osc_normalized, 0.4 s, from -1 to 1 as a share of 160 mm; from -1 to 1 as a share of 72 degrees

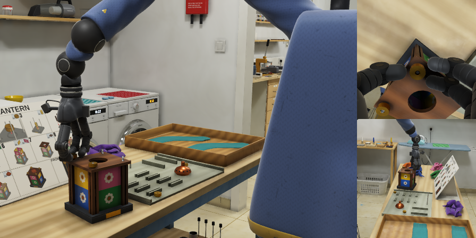R 708 177 155, 0 0 -100, 43 -90 0, 29, tips 0 -26 159, 15 25 160, -15 25 160. Camera -242 975 506, 58 -79 -19, -80 -59 2

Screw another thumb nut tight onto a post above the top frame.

[-0.002, -0.003, 0.001, -0.004, 0.001, 0.629, 0.62, 0.000, 0.000, 0.000, 0.000, 0.000, 0.000, 0.000, 0.000, 0.000]
